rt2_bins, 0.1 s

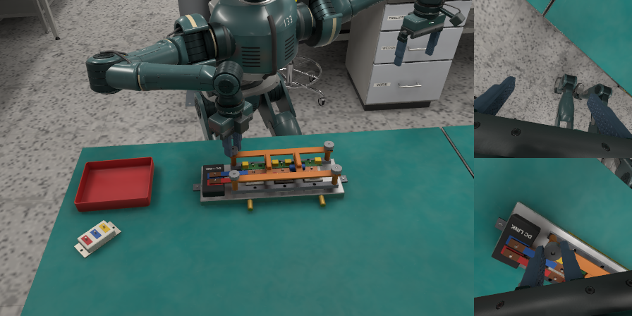R 390 -238 92, -1 0 -100, -42 91 0, 23. L 361 340 197, 0 -1 -100, 8 -100 1, 110. Base. Camera 1143 -520 780, -69 27 -67, 40 92 -4

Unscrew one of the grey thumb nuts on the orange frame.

0 128 128 128 128 128 128 213 128 128 128 128 128 128 0 128 128 128
